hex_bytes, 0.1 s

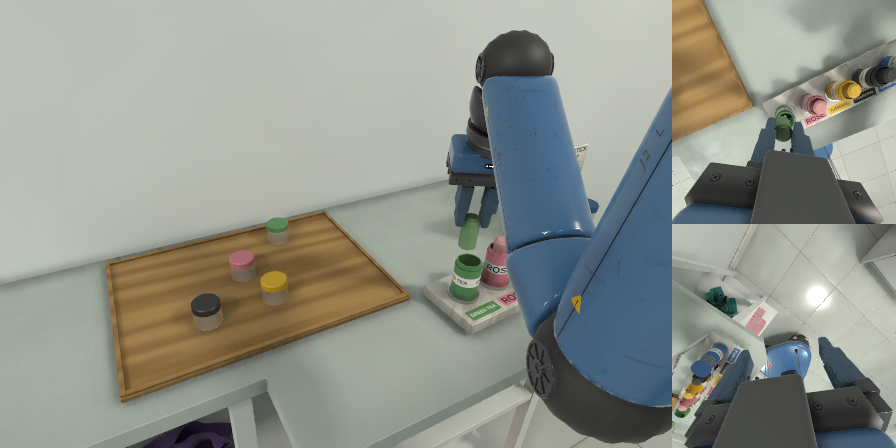R 665 270 692, 0 100 0, 97 0 -24, 94. L 200 310 555, 2 97 25, 99 0 -10, 25. Base. Camera 475, 0 51 86, 100 -1 0

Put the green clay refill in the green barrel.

8008008008008008000007E980F84C807802820C23800800800
